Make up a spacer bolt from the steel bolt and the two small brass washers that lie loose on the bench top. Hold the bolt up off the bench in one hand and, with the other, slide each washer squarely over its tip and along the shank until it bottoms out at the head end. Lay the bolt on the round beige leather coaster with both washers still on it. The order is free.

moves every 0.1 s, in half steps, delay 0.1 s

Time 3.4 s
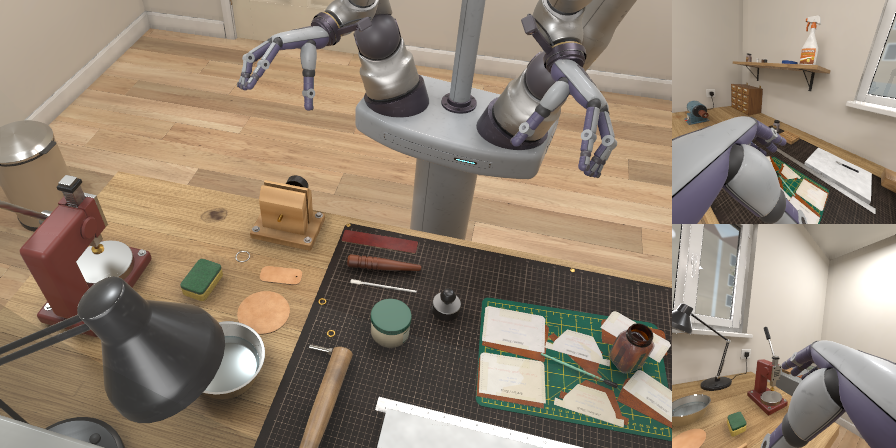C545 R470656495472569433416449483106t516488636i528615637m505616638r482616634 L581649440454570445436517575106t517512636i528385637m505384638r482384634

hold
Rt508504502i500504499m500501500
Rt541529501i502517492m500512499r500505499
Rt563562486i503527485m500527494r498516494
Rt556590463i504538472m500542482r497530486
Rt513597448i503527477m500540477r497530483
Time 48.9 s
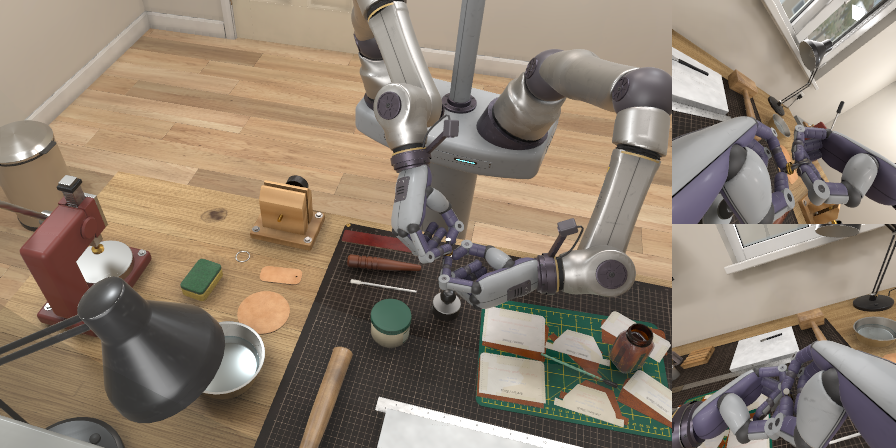C545 R543679415565568467440519422000t517539613i524560615m505536598r489531588 L540685417426510567565483574000t516460614i524440615m505468579r489472571

Rt501504497i500496496m500498495r500498495
Rm500498495
R500500500t501505498i500495497m500498495r500499495
Ri500494497m500498495r500499495
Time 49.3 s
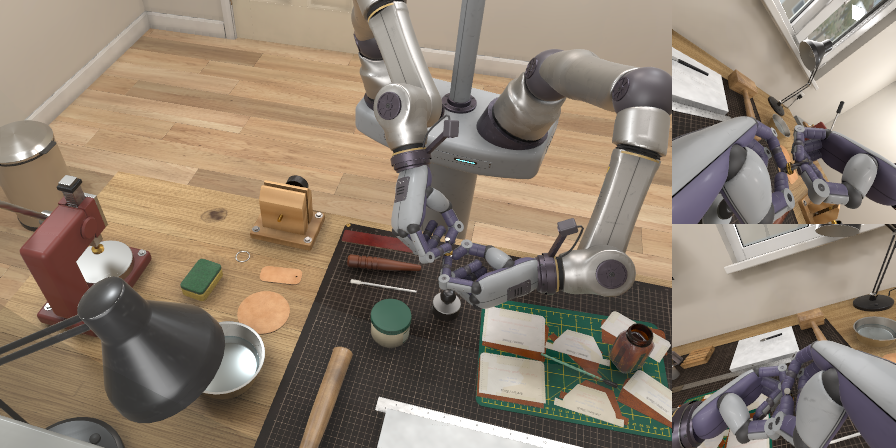C545 R543679415565568467440519422000t517541612i524559613m505535594r489529584 L539685417426510567565483574000t517460614i524440615m506468579r489472571

Rm500498495r500499495
Rm500498495r500499495
Rm500499495r500499495
Rm500499495r500499495 Lt501497498i500504498
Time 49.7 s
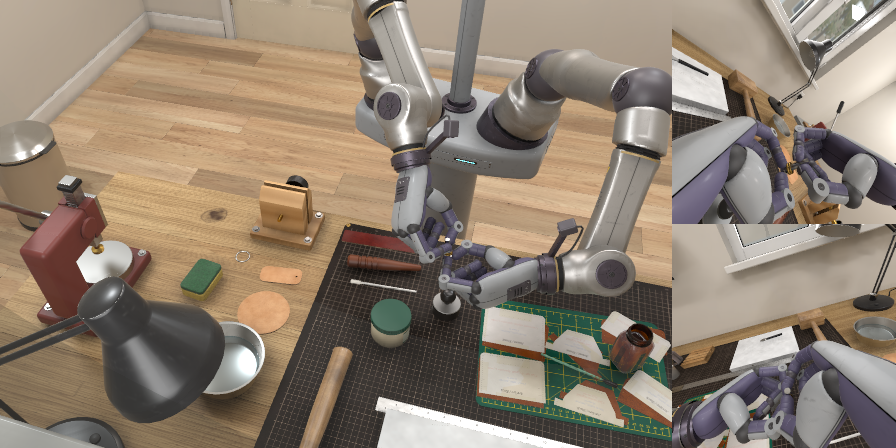C545 R543679415565568467440519422000t517541612i524559614m506532588r489528578 L539685417426510567565483574000t517460614i524440615m506468579r489472571

Rt500504498m500499495r500500495 Lt499500500i500501500
Lt500501500i500499500
Rm500500496r500500497 Lt500502500i500498500
Lt500503500i500497500
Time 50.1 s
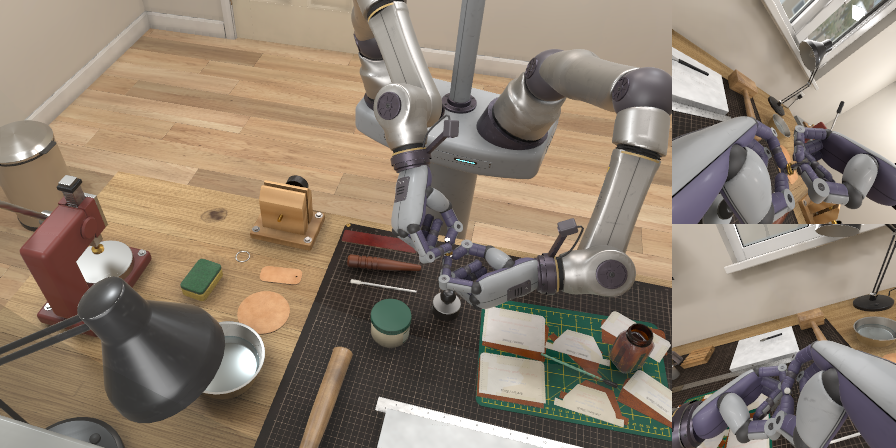C545 R543679415565568467440519422000t517541612i524559614m505531582r489528572 L540685417426510566565483574000t516461614i524439616m505468579r489472571

Lt500503500i500497500
Rm500501498 Lt500507499i501490499m500499508r500500507
Lt501506500m500498510r500499510
Li501494499m500498510r500499510
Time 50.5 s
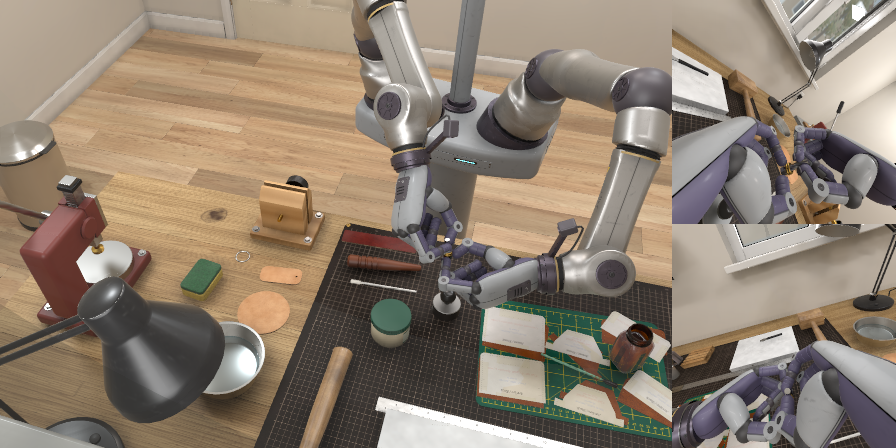C545 R543679415565568467440519422000t517541612i524559614m505531580r489527570 L540685417426509567565483574000t516465614i524435615m505468580r489472572

Lt500501499m500497510r500498510
Lt500500499m500497509r500498507
Lm500498507r500499505
R490496503499500503500 L510500493m500499504r500499503
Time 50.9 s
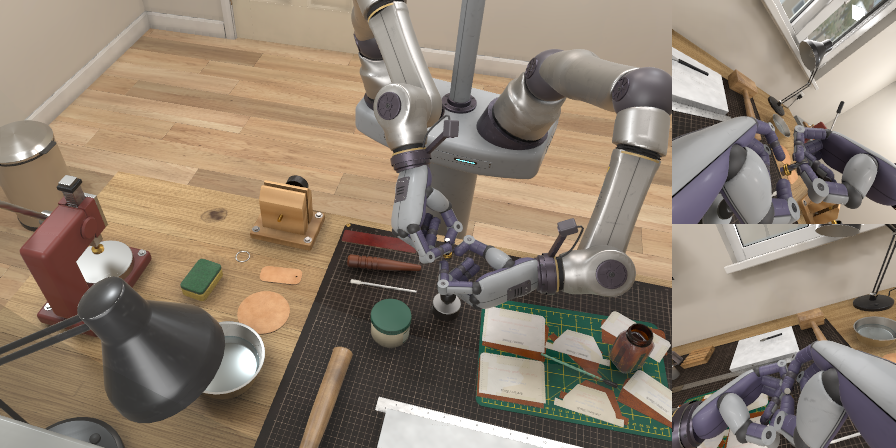C545 R543679415565568467440519422000t517541612i524559614m505532578r489527570 L540685417426510567565483574006t517469613i525429615m505465594r489470585

R473490509501498506500 L527496479
R448498509501494515500 L551492476r500500501
R425520503501486531500 L575486488
R407540499503482544500 L593482501501500502500
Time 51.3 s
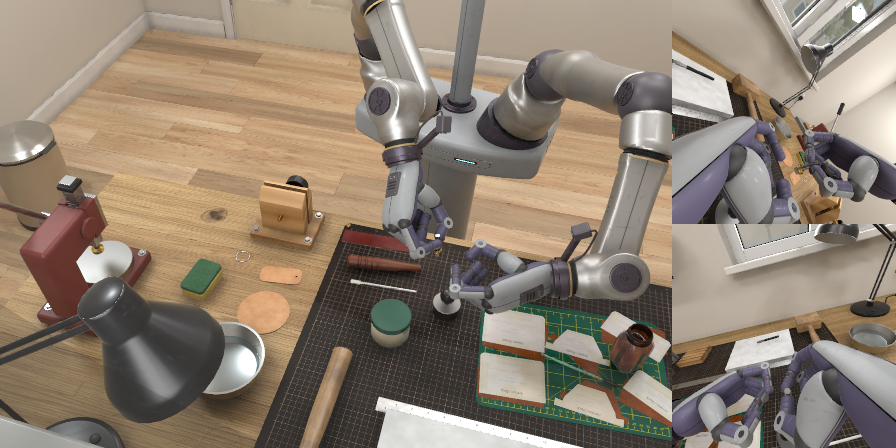C545 R537679416561572468441516421000t517541612i524559614m506532578r489527570 L545684414426510567565483574006t517469613i525429615m505464598r489469588

R400548498505480552500 L603478511
R394550497506480554500 L591480513
R393552498506478554500 L569484511
R394554497507478553500 L538492507
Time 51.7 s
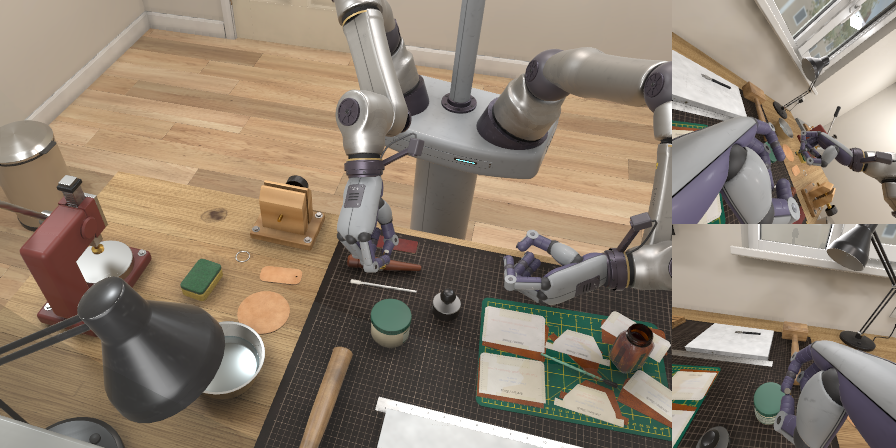C545 R514689417535591478451498413000t517541612i524559614m505532578r489527570 L566680415425509566564484575006t517469613i525429615m506464598r489469588

R394554497509478552500 L515496503
R396554496511478551500
R394554497514478552500
R397554498515478551500 L500502500
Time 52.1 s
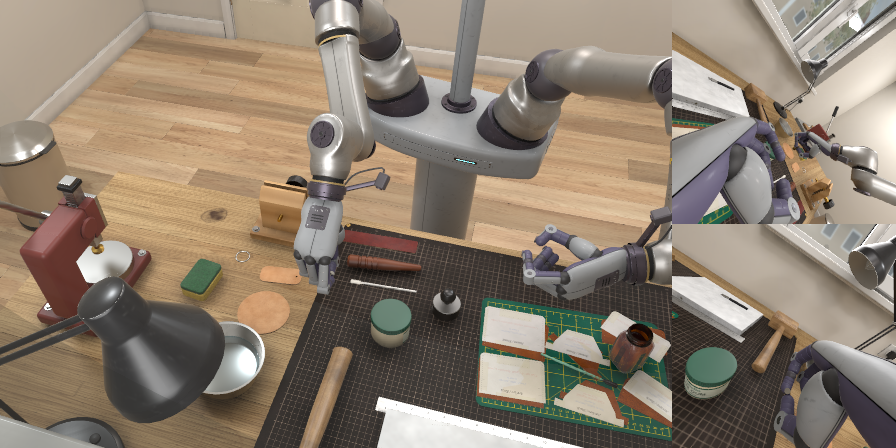C545 R489702416499599488469488406000t517541612i524559614m505532578r489527570 L571678416426509566565484574006t517469613i525429615m506464598r489469588

R403554497513480547500
R419544497512484539500
R441532499510488528500
R465518498507492517500
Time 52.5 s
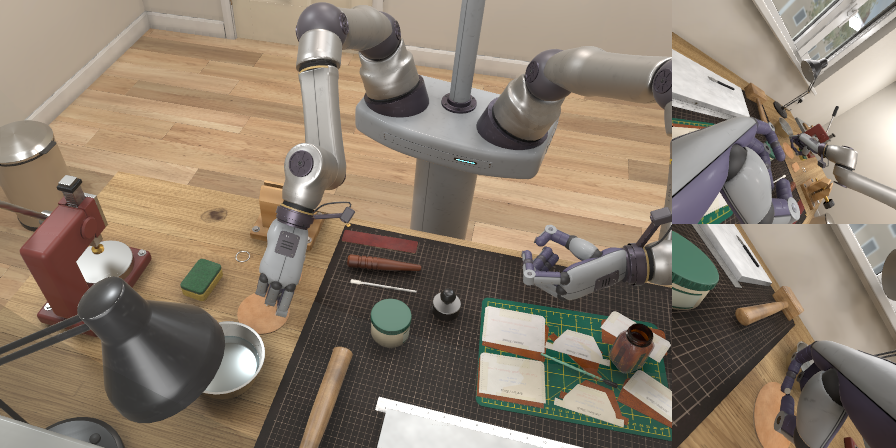C545 R466713416466594496488491401000t517541612i524559614m505532578r489527570 L571679416426509567565484574006t517469613i525429615m506464598r489469588

hold
hold
hold
hold
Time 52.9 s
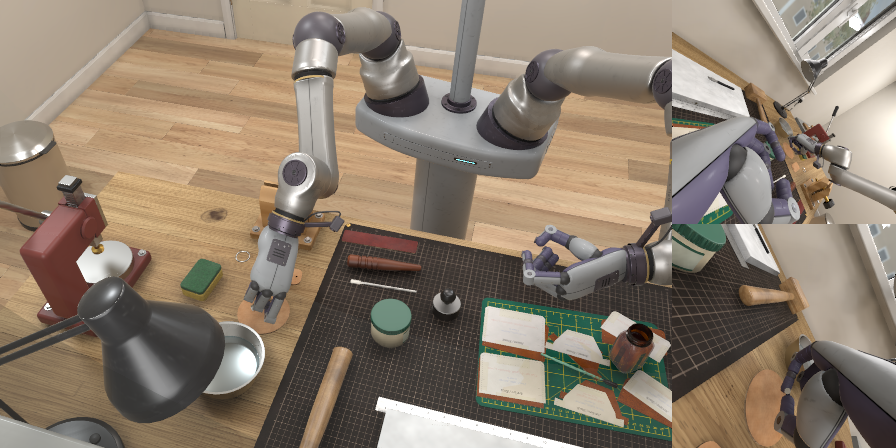C545 R462715416459591497492493401000t517541612i524559614m505532578r489527570 L571679416426509567565484574006t517469613i525429615m505464598r489469588

R496512500
R493524499
R496524500
R503516501498500501500
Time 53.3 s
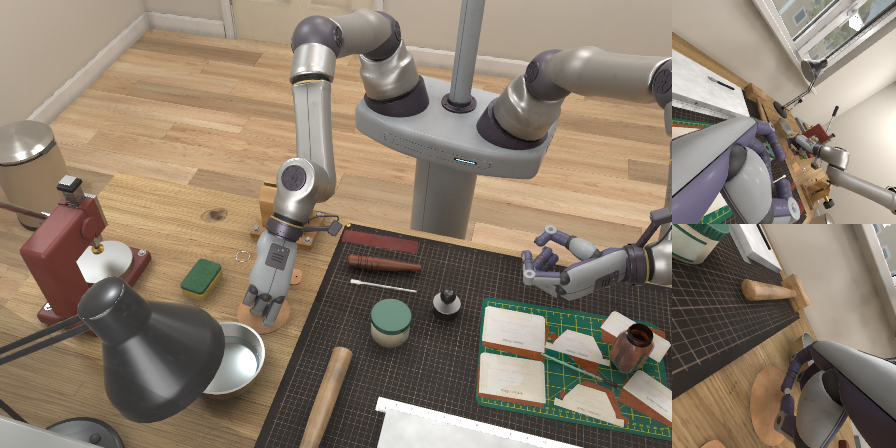C545 R461719416459591498492494401000t517541612i524559614m505532578r489527570 L571679416426509567565484574006t517469613i525429615m505464598r489469588

R507514501
R506514499
Rt502503498i500494495
R503506501
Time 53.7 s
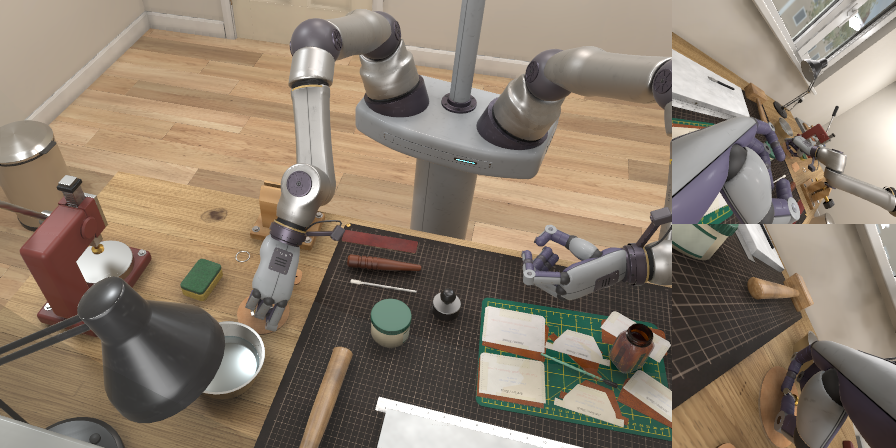C545 R462721416459591497491493401000t516541612i524559614m506532578r489527570 L571679416426509567565484574006t517469613i525429615m505464598r489469588

hold
hold
hold
hold
R503504501t501502500i500496498
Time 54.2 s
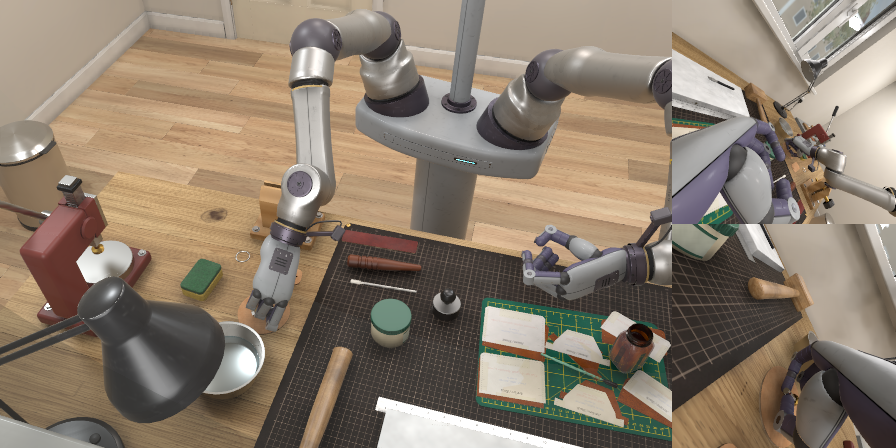C545 R462721416459591497491492401000t517541612i524559613m505532578r489527570 L571679416426509567565484574006t517469613i525429615m506464598r489469588

R503502501t500501500i500499499
Rt500499500i500501500
Rt500498500i500501500
Rt500497501i500502500
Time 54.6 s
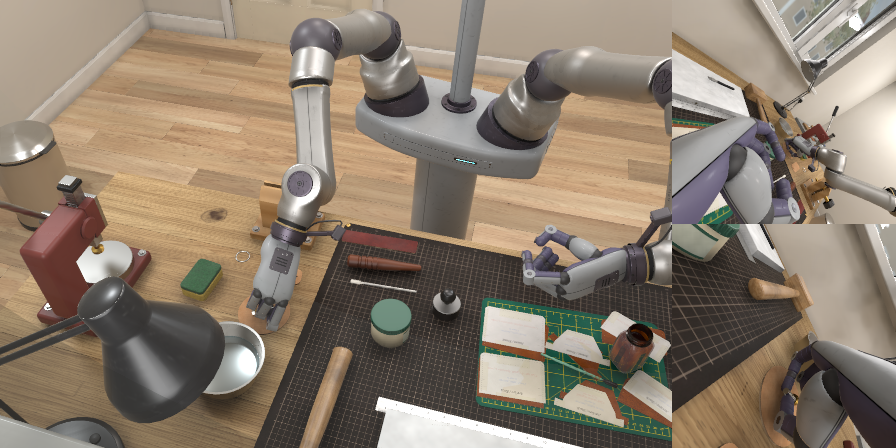C545 R462721416459591497492493401000t517541613i524560613m506532578r489527570 L571679416426509567565484574006t517469613i525429615m506464598r489469588

Rt500497501i500503500
Rt500495501i501507501m500500503r500500503
Rt500491499i501512501m500502510r500501510
Ri501513502m500502510r500501512
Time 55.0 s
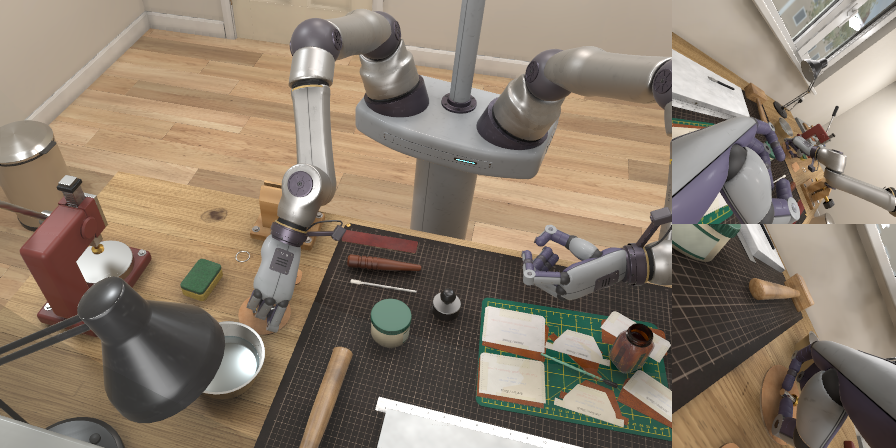C545 R462721416459591497492493401000t517537613i524562612m505532579r489527571 L571679416426509567565484574006t517469613i525429615m506464598r489469588

Rt500494500i501511502m500503510r500502510
R500502500t500499500i500508502m500503509r500502508
Rt500501500m500502508r500502506
Ri500502502m500501507
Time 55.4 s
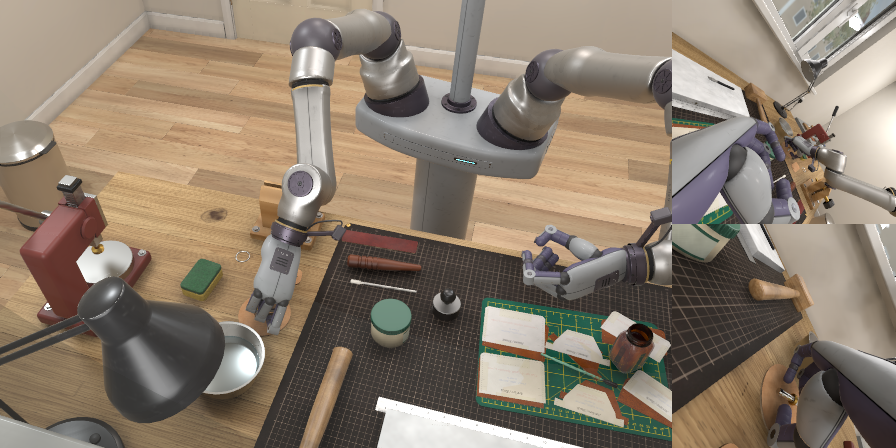C545 R462721416459591497492493401009t517529613i525575613m505535591r489529584 L571679416426509567565484574006t517469613i525429615m505464598r489469588

hold
R500500500i500499502
R498486501i500499502r500500501
R498470501i500498501
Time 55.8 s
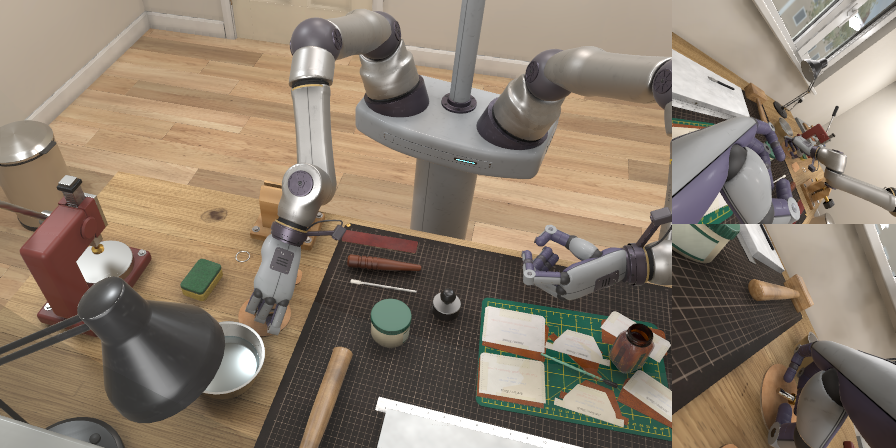C545 R462721416459591496492492401009t517530612i525576614m506536598r489530587 L571679416426509567565484574006t517469613i525429615m505464598r489469588

R504456503i499497499
R511450508i500497499
R520434517
R528422524
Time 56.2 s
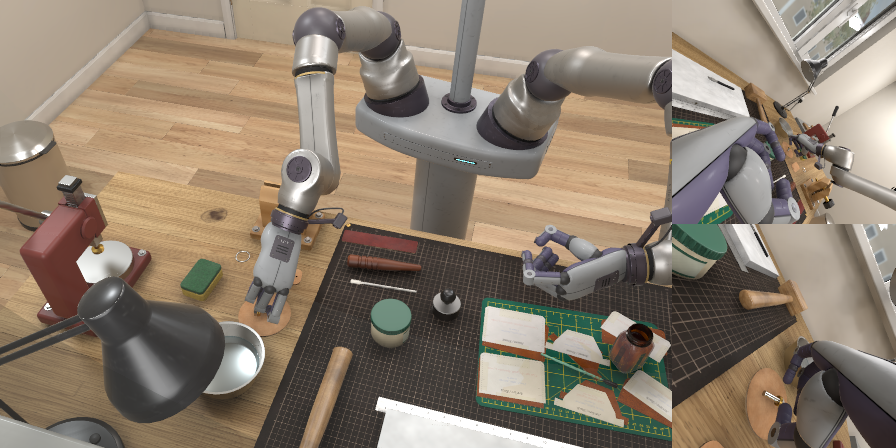C545 R463712417459591497492493401007t517530612i525573615m506536598r489530588 L571679416426509567565484574006t517469613i525429615m506464598r489469588

R533416528i500499500
R531422529
R526438525
R518458518
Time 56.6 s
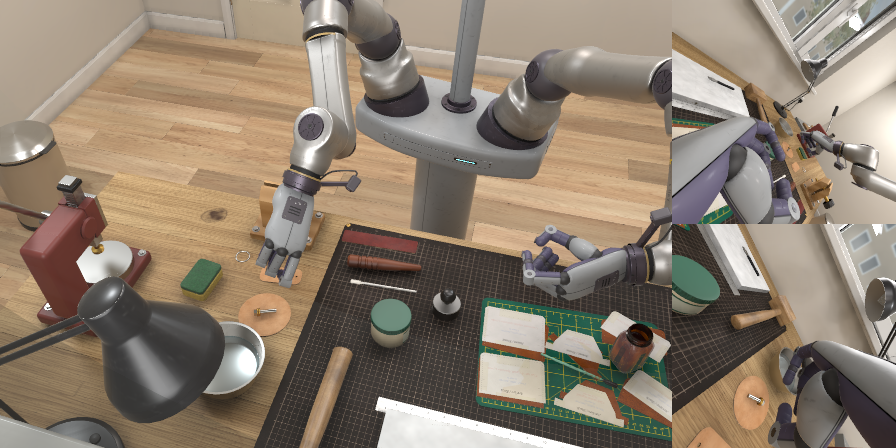C545 R470695423459591496492492401006t517531612i525571614m505536598r489530588 L571679416426509567565484574006t517469613i525429615m506464598r489469588

R511478508
hold
hold
R500500500
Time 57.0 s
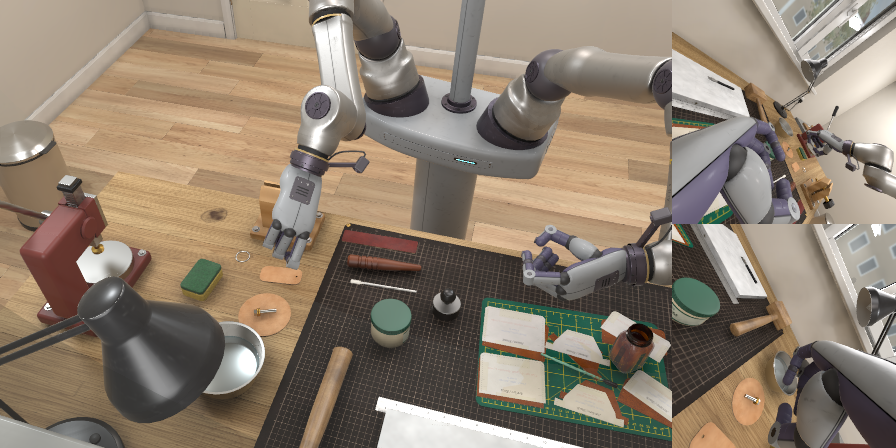C545 R472689425459591497492493401006t517531612i525571614m506536598r489530588 L571679416426509567565484574006t517469613i525429615m506464598r489469588

hold
hold
hold
hold
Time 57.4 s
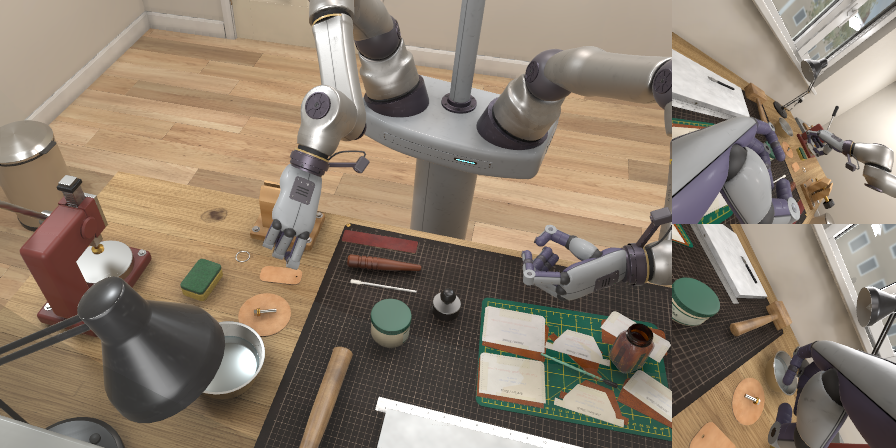C545 R472689425459591497492493401006t517531612i525571614m506536598r489530588 L571679416426509567565484574006t517469613i525429615m505464598r489469588

hold
hold
hold
hold
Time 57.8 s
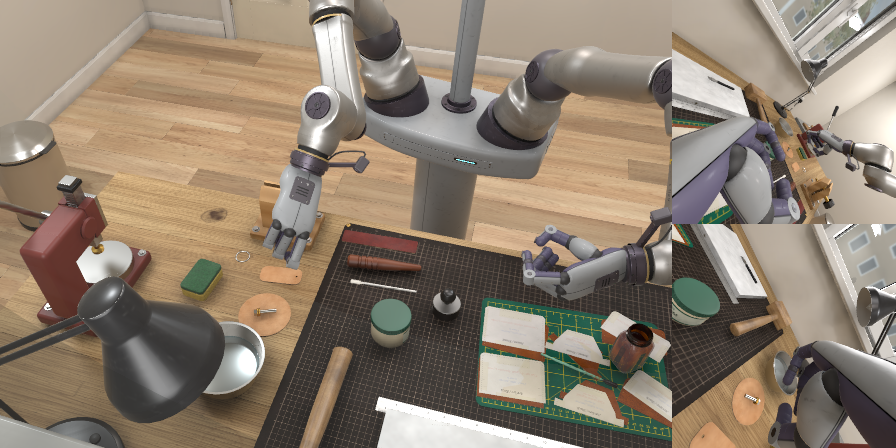C545 R472689425459591497492493401006t517531612i525571614m505536598r489530588 L571679416426509567565484574006t517469613i525429615m505464598r489469588

done
